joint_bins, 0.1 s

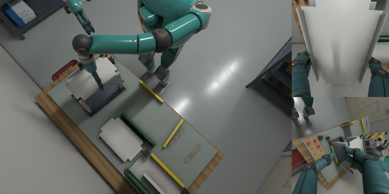R joints 144 69 -119 95 -21 59 138, 469 -90 316, 4 60 -80, 28 76 59, 23, tips 0 -21 145, 12 20 147, -12 20 147. L joints 119 31 -85 47 -74 93 126, 613 66 241, 12 0 -99, 8 100 1, 126, tips 0 76 144, 12 -78 144, -12 -77 145. Torso joints 472. Base. Camera 736 526 1092, -25 -23 -94, -70 72 1

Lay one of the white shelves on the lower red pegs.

128 128 128 128 128 128 128 47 128 128 128 128 128 128 128 128 128 127 128 128 128 128 127 128 246 128 128 128 128 128 128 128 128 128 128 128 128 128
